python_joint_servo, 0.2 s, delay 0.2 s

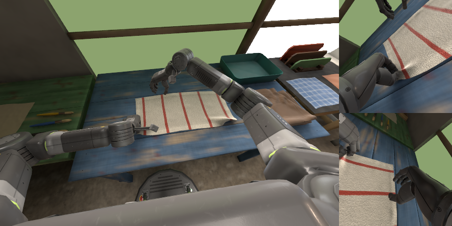R joints 68 23 -60 81 75 -69 -20, 550 -25 877, -1 -1 -100, 39 92 -1, 39, tips 15 20 125, 21 74 125, 4 74 125, -13 74 121, -28 77 109. L joints 60 40 -86 132 21 -93 88, 374 101 802, 0 0 -100, -100 0 0, 0, tips 16 -46 121, 17 -61 125, 4 -55 124, -12 -53 122, -28 -55 109. Torso joints 258. Base. Head -8 52. Camera 101 -10 1335, 55 -9 -83, -14 -99 1
right.servo_j([1.192, 0.399, -1.043, 1.409, 1.308, -1.211, -0.348])
right.gripper.move(0.039)
right.move_thumb(0.015, 0.020, 0.125)
right.move_index(0.021, 0.074, 0.125)
right.move_middle(0.004, 0.074, 0.125)
right.move_ring(-0.013, 0.074, 0.121)
right.move_little(-0.028, 0.077, 0.109)
left.servo_j([1.050, 0.693, -1.503, 2.299, 0.374, -1.626, 1.533])
left.gripper.move(0.000)
left.move_thumb(0.016, -0.046, 0.121)
left.move_index(0.017, -0.061, 0.125)
left.move_middle(0.004, -0.055, 0.124)
left.move_ring(-0.012, -0.053, 0.122)
left.move_little(-0.028, -0.055, 0.109)
torso.move(0.258)
base.move(0.000, 0.000, 0.000)
head.move(-0.139, 0.908)

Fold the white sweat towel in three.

right.servo_j([1.228, 0.207, -1.059, 1.155, 1.359, -1.205, -0.578])
right.move_thumb(0.015, 0.019, 0.125)
right.move_index(0.021, 0.073, 0.125)
right.move_middle(0.004, 0.073, 0.125)
right.move_ring(-0.012, 0.074, 0.121)
right.move_little(-0.028, 0.076, 0.109)
left.move_thumb(0.021, -0.075, 0.103)
left.move_index(0.020, -0.037, 0.115)
left.move_middle(0.005, -0.048, 0.120)
head.move(-0.141, 0.908)
